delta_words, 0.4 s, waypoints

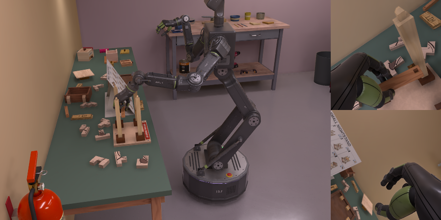R -55 564 2465, -68 73 1, -62 -57 -54, 36, tips 15 21 124, 24 72 125, 7 73 125, -10 40 66, -21 39 59. L -263 789 1608, -1 99 12, 98 -1 17, 15, tips 15 -30 124, 24 -60 126, 6 -61 125, -10 -43 56, -22 -42 51. Base. Camera 952, -1 44 90, 100 3 0

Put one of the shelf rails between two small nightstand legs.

R right 0 tipaway 0 close 1t500499500i500499500m500500500r500500499l500500500 L left 7 down 3 near 2 cw 1 tipright 1 close 15t501488496i499507498m500505498r500500500l501501501 B500500500
